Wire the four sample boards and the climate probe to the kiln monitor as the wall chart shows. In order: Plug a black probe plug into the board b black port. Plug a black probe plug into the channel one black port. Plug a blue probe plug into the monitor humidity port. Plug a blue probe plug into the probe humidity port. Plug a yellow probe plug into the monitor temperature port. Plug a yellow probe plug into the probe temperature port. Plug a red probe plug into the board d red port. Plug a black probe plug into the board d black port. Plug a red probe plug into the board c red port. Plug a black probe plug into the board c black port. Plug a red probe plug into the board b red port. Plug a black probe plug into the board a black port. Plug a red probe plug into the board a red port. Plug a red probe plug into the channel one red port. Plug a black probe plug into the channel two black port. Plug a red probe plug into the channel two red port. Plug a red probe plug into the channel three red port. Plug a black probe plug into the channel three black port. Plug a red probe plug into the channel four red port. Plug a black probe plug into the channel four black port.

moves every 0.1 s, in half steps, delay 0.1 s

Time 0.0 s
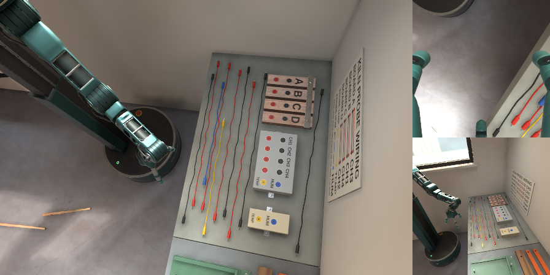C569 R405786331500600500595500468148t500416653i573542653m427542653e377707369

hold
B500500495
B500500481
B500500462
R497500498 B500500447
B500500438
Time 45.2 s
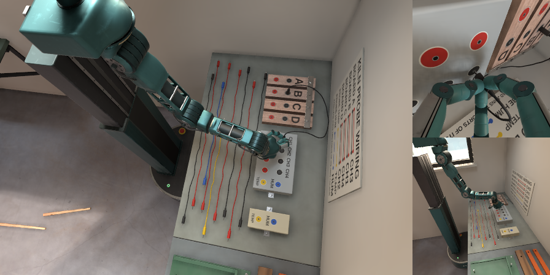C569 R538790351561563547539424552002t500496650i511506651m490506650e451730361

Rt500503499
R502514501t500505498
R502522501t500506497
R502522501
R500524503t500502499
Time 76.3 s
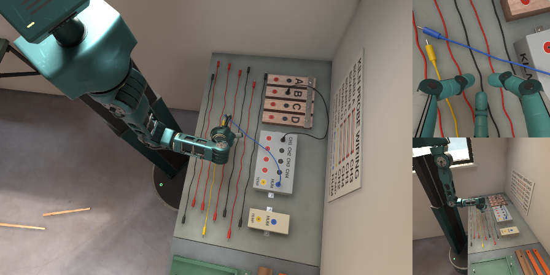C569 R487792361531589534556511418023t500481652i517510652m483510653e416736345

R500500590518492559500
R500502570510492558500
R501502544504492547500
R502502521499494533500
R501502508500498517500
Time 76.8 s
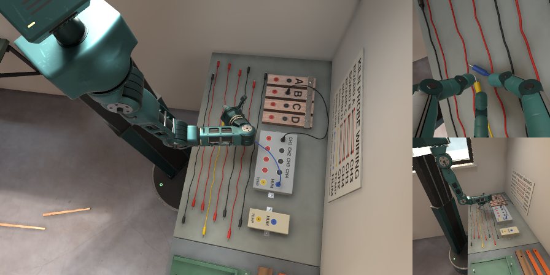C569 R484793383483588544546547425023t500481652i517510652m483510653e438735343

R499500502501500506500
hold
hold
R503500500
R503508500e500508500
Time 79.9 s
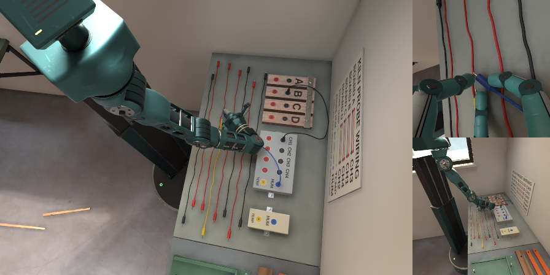C569 R480805387464572559538569439023t500481652i517510652m483510653e458733343

hold
R500506500
R500512500
R500510500
hold
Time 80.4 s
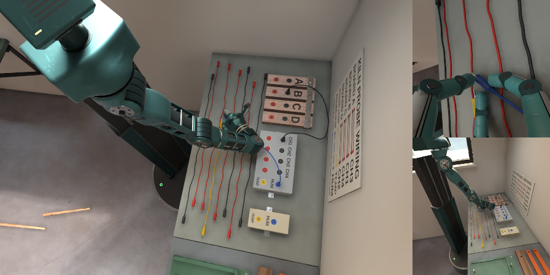C569 R480806387463572559538569439022t500481652i517510652m484509652e460732343

Rm498501501
Ri501501501
Ri502501502m497502501
hold
Rt500511500i488493498m512493497
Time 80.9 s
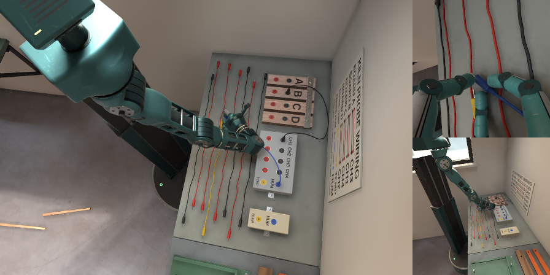C569 R481806387464572559538569439020t500481652i516509652m485509652e461731343

Ri482489489m517490491
Ri484491489m514492492
Ri487494490m513494492
Rt500503499i488494492m512494493
Rt500504499i488494493m512494493
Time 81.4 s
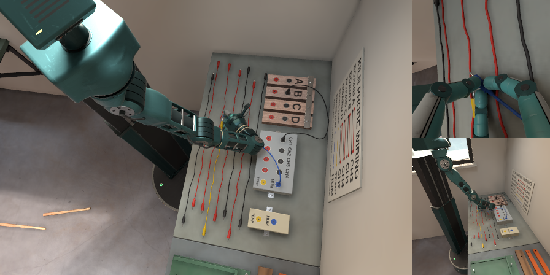C569 R481807387464572559538569439008t500490653i511507650m488507651e461731343

Rt500506499i488495493m512494493
Rt500506498i488495493m512494493
Rt500506497i488495493m512494493
hold
hold
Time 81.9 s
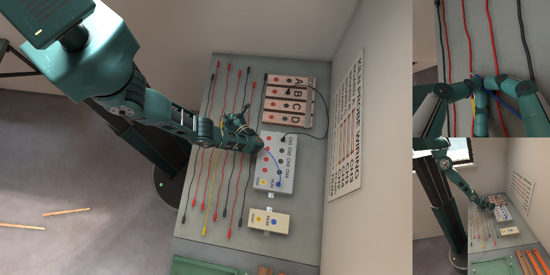C569 R480807387464572559538569439007t500492653i511507650m488507651e461731343

Rt500502499i497498499m504498498
Rt500515491i487493493m515491491
Rt500527482i474485480m529483478
Rt500531477i467481471m535480469
Rt500524482i471483475m531482473
Ri470483474
Rt500523482i469482473m532482471
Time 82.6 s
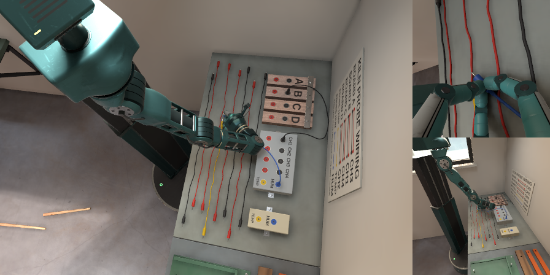C569 R480806387463572559538570439001t500499649i511506650m490506650e461731343

Rt500524482i468482472m533481470
hold
Rt500517488i467481470m534480468
Rt500497502
Rt500495502
Rt500494503
Rt500497502
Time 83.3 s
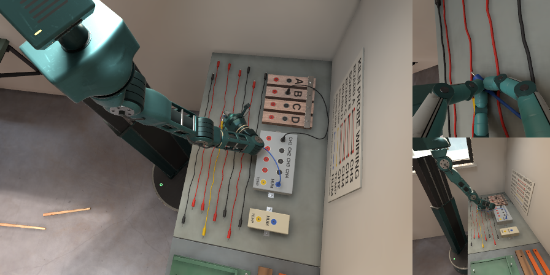C569 R480806387463572559538570439002t500496650i510506650m490506650e461731343

Rt500501500
hold
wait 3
R503500502493502493500
R506492502488504486500
R508484503485504482500t500504498
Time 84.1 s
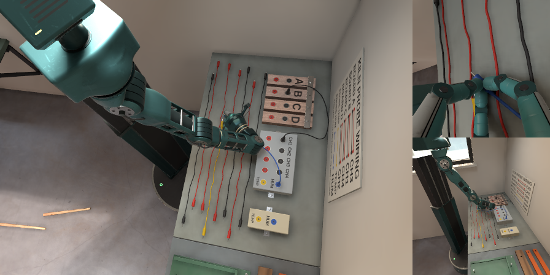C569 R481806387465574558539567437003t500494651i510506650m490506650e457733343

R505482503485504482500t500507496
R503476500485506482500t500509495
R499462492481508479500t500512493
R495450487476508476500t500514492
R492444480472508473500t500515490
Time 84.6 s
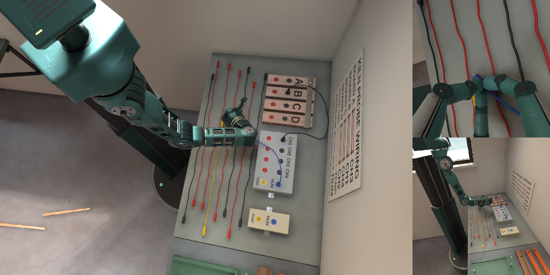C569 R483800387482587546546549426002t500496650i510506650m490506650e438739344

R495434465467512470500
R500426451462518466500
R509422435458524463500
R517422419454528461500
R527422406453528460500t500500501
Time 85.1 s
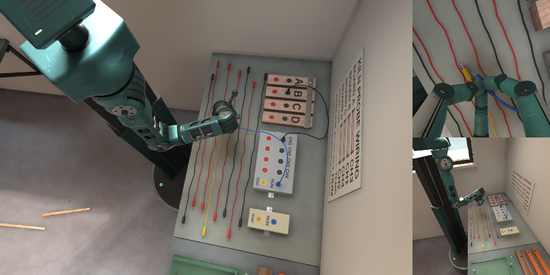C569 R483782374514598515543508410001t500498649i510506650m490506650e418740343

R531426400452528461500
R535428395452530464500
R538432390450528467500t500502499
R541436389449524472500t500503497
R542438391450520477500t500505496
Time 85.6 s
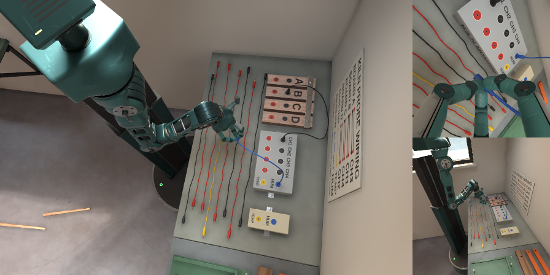C569 R492762346544583466512457410002t500496650i510506650m490506650e412740342

R546444396451516483500
R552450402452512488500t500501500
R559456405455508495500
R567462408459502503500
R576470409464496509500
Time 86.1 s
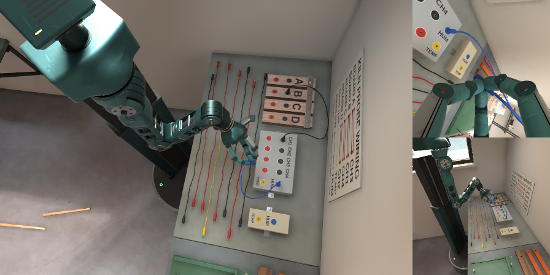C569 R505747317547554430492423436002t500496650i510506650m490506650e423740343

R583478409469492513500t500504498
R587490407477486516500t500505498
R585500403482480519500
R576512402487476522500
R564526405493472524500t500502499
